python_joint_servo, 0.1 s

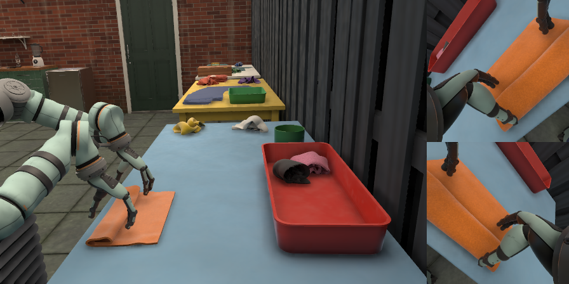R joints 65 38 -44 112 94 -131 115, 497 -87 43, -26 0 -97, 97 0 -26, 74, tips 13 -4 104, 18 82 105, 3 82 105. L joints 64 35 -41 112 94 -136 116, 497 81 44, -26 0 -97, -97 0 26, 74, tips 13 4 105, 17 -82 106, 3 -83 105. Torso joints 165. Base. Camera 780 -773 425, -6 96 -29, 100 5 -4
right.servo_j([1.134, 0.664, -0.761, 1.963, 1.635, -2.283, 2.001])
right.gripper.move(0.074)
right.move_thumb(0.013, -0.004, 0.104)
right.move_index(0.018, 0.082, 0.105)
right.move_middle(0.003, 0.082, 0.105)
left.servo_j([1.109, 0.608, -0.718, 1.952, 1.647, -2.368, 2.029])
left.gripper.move(0.074)
left.move_thumb(0.013, 0.004, 0.105)
left.move_index(0.017, -0.082, 0.106)
left.move_middle(0.003, -0.083, 0.105)
torso.move(0.165)
base.move(0.000, 0.000, 0.000)

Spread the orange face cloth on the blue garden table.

right.servo_j([1.085, 0.662, -0.769, 2.046, 1.514, -2.278, 2.019])
right.move_index(0.018, 0.083, 0.105)
left.servo_j([1.057, 0.605, -0.725, 2.033, 1.518, -2.352, 2.030])
